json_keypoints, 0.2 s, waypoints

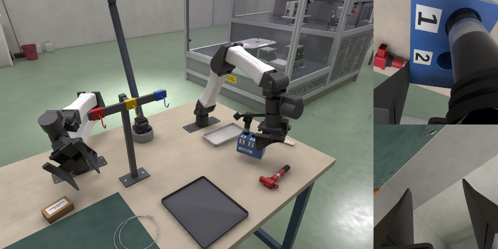R 270 -309 963, 97 5 -25, 7 88 47, 75. L 432 298 943, 12 7 -99, -39 92 2, 60. Camera 920 -380 1493, -71 49 -51, 57 82 -1
{"right": {"points": [153.6, -315.2, 992.7, 266.2, -350.6, 940.6, 273.0, -266.8, 984.9]}, "left": {"points": [416.7, 289.7, 1061.5, 416.1, 334.8, 943.3, 447.2, 261.2, 942.1]}}

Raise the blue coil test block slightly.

{"left": {"points": [408.9, 277.0, 1084.5, 393.7, 312.5, 965.6, 443.9, 264.2, 965.2]}}
